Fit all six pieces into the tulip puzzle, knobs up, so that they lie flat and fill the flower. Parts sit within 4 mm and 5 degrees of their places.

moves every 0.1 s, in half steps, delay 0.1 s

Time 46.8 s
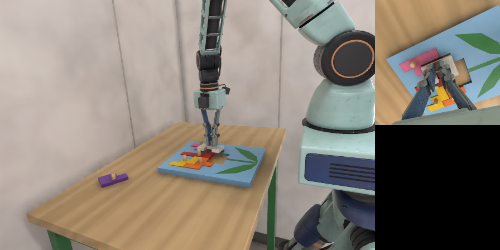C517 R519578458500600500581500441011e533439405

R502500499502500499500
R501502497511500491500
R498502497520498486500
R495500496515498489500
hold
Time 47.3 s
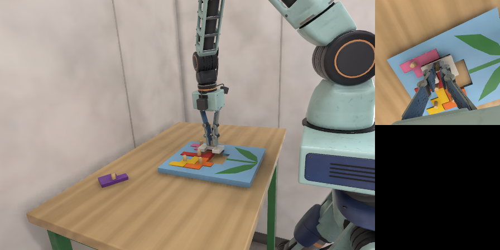C517 R518578457505600507581500442011e530440400

hold
R500500500500500500500
hold
R502500499
R502504499
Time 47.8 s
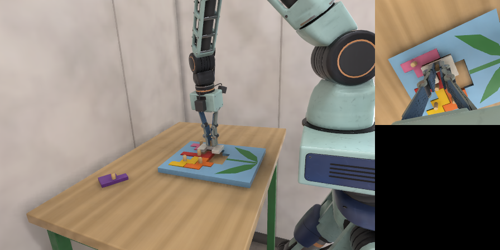C517 R518578457507599510581500442011e528440397

R500508500
R500508500
R500508500
R500510500
R500510500
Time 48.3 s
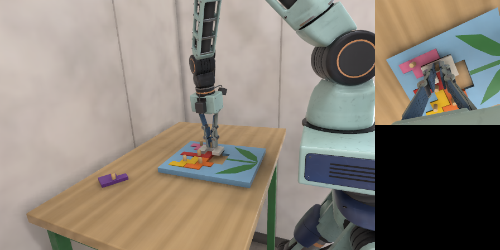C517 R518579457507599510581500442011e528441398

R501508502
R501508502
R498506501
R498506501
hold
